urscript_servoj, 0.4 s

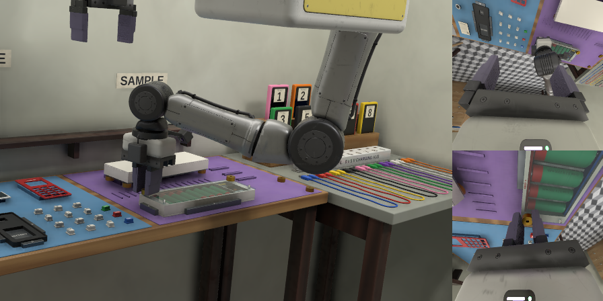R joints 2 -4 -31 99 -3 -103 107, 359 -25 42, 0 0 -100, -97 -22 0, 18. L joints 75 26 -79 116 79 -99 88, 420 52 333, 0 0 -100, 0 -100 0, 94. Torso joints 488. Base. Camera -563 778 405, 65 -73 -22, -73 -68 9
servoj([0.0340, -0.0753, -0.5369, 1.7309, -0.0493, -1.7967, 1.8743]) # right
rq_move(207) # right
servoj([1.3063, 0.4573, -1.3827, 2.0328, 1.3875, -1.7363, 1.5385]) # left
rq_move(0) # left
set_torso([0.488])
set_base([0.000, 0.000, 0.0000])

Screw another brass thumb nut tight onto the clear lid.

servoj([0.0315, -0.0797, -0.5329, 1.7306, -0.0543, -1.7962, 1.8869]) # right
rq_move(175) # right
set_base([0.000, 0.000, 0.0003])
